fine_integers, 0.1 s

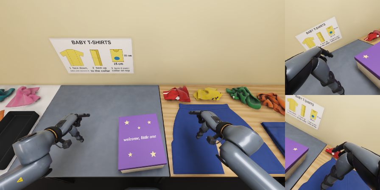R 419 -259 254, 21 23 -95, 98 2 22, 71, tips 17 -13 122, 29 105 124, 6 44 75, -13 41 67. L 402 284 255, 22 -23 -95, -97 -6 -21, 71, tips 17 13 122, 29 -105 124, 6 -43 75, -13 -40 67. Base. Head 0 49. Camera 128 0 798, 66 0 -75, 0 -100 0
41890,-25912,25440,-21398,-22337,-4941,7095,1714,-1296,12181,2898,10523,12374,560,4375,7475,-1313,4061,6694,40218,28385,25477,22175,-21480,5100,7078,1712,1299,12179,2897,-10517,12371,560,-4341,7462,-1311,-4032,6663,0,0,0,16,8495

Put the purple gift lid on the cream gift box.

41531,-28163,26158,-21390,-22352,-5317,7084,1678,-1258,12216,2858,10543,12401,560,4374,7465,-1305,4064,6688,40122,30772,26137,21870,-21788,5491,7081,1720,1321,12227,2893,-10496,12402,560,-4340,7451,-1315,-4032,6673,8,0,0,4,8499
